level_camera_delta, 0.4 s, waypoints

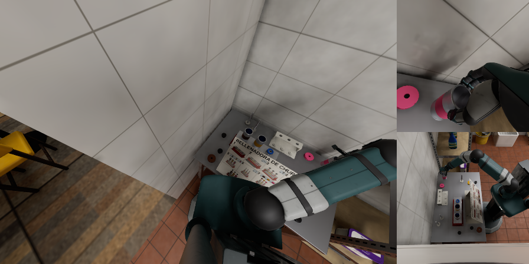R 841 784 257, 1 100 0, 94 -1 34, 45, tips 15 17 124, 24 77 126, 7 77 126. Base. Camera 931, 0 86 51, 100 0 0

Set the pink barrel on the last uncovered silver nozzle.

R352430528500485501485t502524495i499489498m500487497 B500500500
